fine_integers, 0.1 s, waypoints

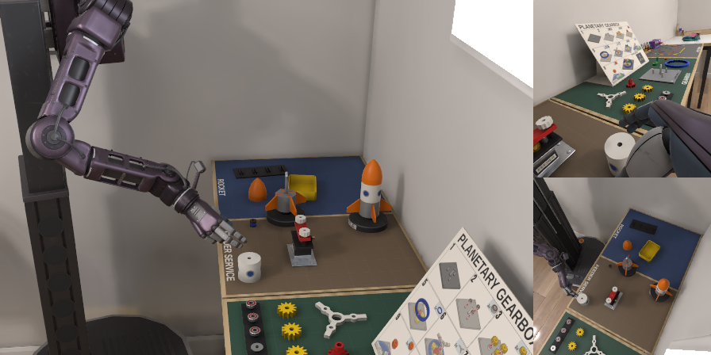R 277 -414 97, 74 -1 -68, -1 -100 0, 76, tips 12 -5 104, 20 83 106, 5 84 105, -8 34 55, -18 33 50. Base. Camera -129 -1662 873, 32 84 -44, 93 -36 1
27725,-41377,9728,28696,-148,12575,7626,1237,-540,10438,2042,8324,10581,519,8368,10505,-811,3414,5514,-1786,3251,4987,0,0,0

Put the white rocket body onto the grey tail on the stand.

23855,-45535,7720,28656,-242,12561,7609,1243,-530,10441,2038,8343,10577,513,8386,10533,-817,3439,5514,-1730,3225,4894,48,-12,1
